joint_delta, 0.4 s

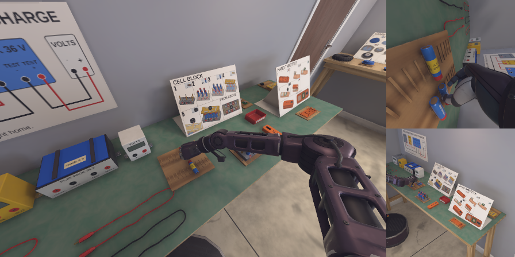R joints 82 24 -105 97 109 -25 -89, 461 105 32, 47 40 -79, -65 76 0, 11, tips 13 23 104, 13 57 106, 6 37 62, -8 34 55, -18 33 50. Torso joints 652. Base. Camera 132 13 527, 70 12 -70, 17 -99 0

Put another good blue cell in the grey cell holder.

R491494489489508512483500t499500500i500499500m500500500r500500500l500500500 B500500500
